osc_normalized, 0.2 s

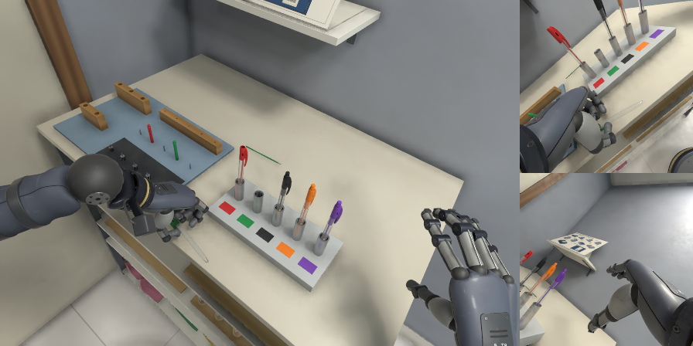R 541 -254 180, 67 61 -42, 31 28 91, 96, tips 15 -12 123, 21 106 124, 4 106 125, -13 107 122, -28 104 102. L 418 112 10, -3 -11 -99, -98 19 0, 10, tips 17 -29 107, 18 -64 108, 7 -44 74, -10 -40 66, -22 -39 60. Base. Camera 214 -182 553, 58 38 -72, 61 -79 8

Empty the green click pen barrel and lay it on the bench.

[0.000, 0.000, 0.000, 0.000, 0.000, 0.000, -1.00, 0.000, 0.000, 0.000, 0.000, 0.000, 0.000, 0.000, 0.000, 0.000, 0.000, 0.000, 0.000, 0.000, 0.000, 0.000, -0.006, -0.026, -0.046, 0.000, 0.000, 0.000, 0.80, 0.000, 0.000, 0.000, 0.000, 0.000, 0.000, 0.000, 0.000, 0.000, 0.000, 0.000, 0.000, 0.000, 0.000, 0.000, 0.000, 0.000, 0.000]
